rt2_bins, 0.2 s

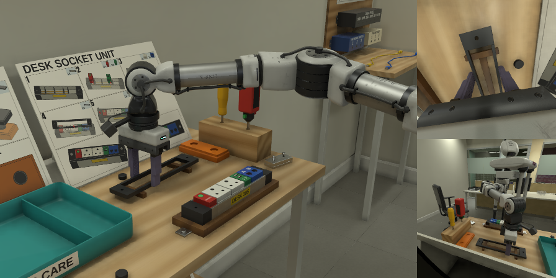R 786 370 826, 1 0 -100, 92 39 1, 52. Base. Camera -115 748 1281, 80 -48 -35, -51 -86 1

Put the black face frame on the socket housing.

0 126 126 134 128 128 128 155 128 128 128
